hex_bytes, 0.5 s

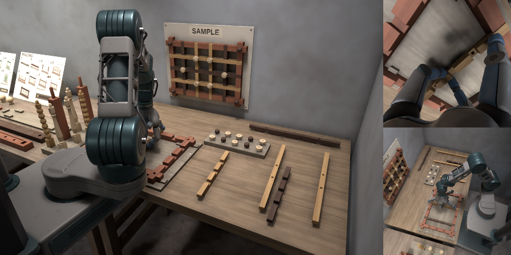R -194 570 911, -8 100 2, -88 -8 46, 9, tips 0 -14 155, 114 0 146, 0 14 156, -118 0 143. Base. Camera 1410, -1 48 87, 100 3 0

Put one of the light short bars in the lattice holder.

7FF81F84E83C803803FFF8008008008008008008008008008008008008018007FD
